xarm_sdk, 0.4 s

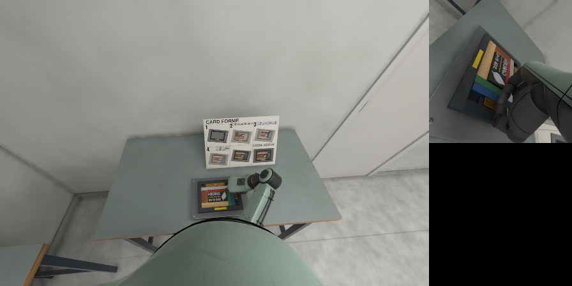R 491 -32 31, 20 0 -98, -1 100 0, 0, tips 22 48 128, 26 61 129, 8 52 78, -13 49 70. Base. Head 10 50. Camera 107 13 876, 63 11 -77, 17 -99 0
arm.set_servo_cartesian([490.7, -32.0, 31.2, 180.0, 11.6, -179.5])
arm.set_gripper_position(0)
arm.move_thumb(22.3, 48.3, 127.9)
arm.move_index(26.3, 60.8, 129.2)
arm.move_middle(8.4, 52.3, 78.3)
arm.move_ring(-13.1, 49.5, 70.3)
base.move(0.0, 0.0, 0.0)
head.move(9.7, 50.0)

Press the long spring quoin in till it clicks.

arm.set_servo_cartesian([489.8, -32.1, 58.9, 179.9, 11.8, -179.3])
arm.move_thumb(24.3, 61.8, 120.9)
arm.move_index(27.6, 49.7, 122.9)
arm.move_middle(8.4, 53.5, 75.5)
arm.move_ring(-14.2, 51.1, 68.0)
